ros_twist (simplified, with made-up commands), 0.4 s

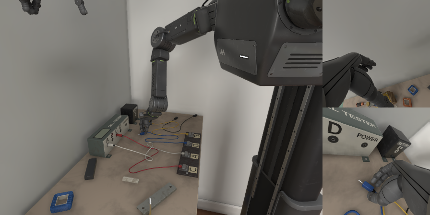R 344 -401 19, 8 5 -100, 40 -91 -1, 19, tips 13 24 104, 20 55 105, 5 56 105, -8 34 55, -18 33 50. L 512 -14 530, 0 0 -100, -100 0 0, 81, tips 13 10 103, 18 -89 104, 3 -90 105, -11 -90 102, -24 -88 86. Base. Camera 336 434 487, -9 -92 -37, -100 9 1

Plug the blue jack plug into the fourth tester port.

right_twist: {linear: {x: -0.001, y: -0.003, z: -0.007}, angular: {x: 0.00, y: 0.00, z: 0.00}}
right_gripper: {position: 0.008}
right_thumb: {thumb_x: 0.000, thumb_y: 0.013, thumb_z: 0.000}
right_index: {index_x: 0.000, index_y: -0.018, index_z: 0.000}
right_middle: {middle_x: 0.000, middle_y: -0.020, middle_z: 0.000}
right_ring: {ring_x: 0.000, ring_y: 0.000, ring_z: 0.000}
right_little: {little_x: 0.000, little_y: 0.000, little_z: 0.000}
left_twist: {linear: {x: -0.003, y: -0.002, z: 0.001}, angular: {x: 0.00, y: 0.00, z: 0.00}}
left_gripper: {position: 0.081}
left_thumb: {thumb_x: 0.000, thumb_y: 0.000, thumb_z: 0.000}
left_index: {index_x: 0.000, index_y: 0.000, index_z: 0.000}
left_middle: {middle_x: 0.000, middle_y: 0.000, middle_z: 0.000}
left_ring: {ring_x: 0.000, ring_y: 0.000, ring_z: 0.000}
left_little: {little_x: 0.000, little_y: 0.000, little_z: 0.000}
cmd_vel: {linear: {x: 0.000, y: 0.000}, angular: {z: 0.000}}
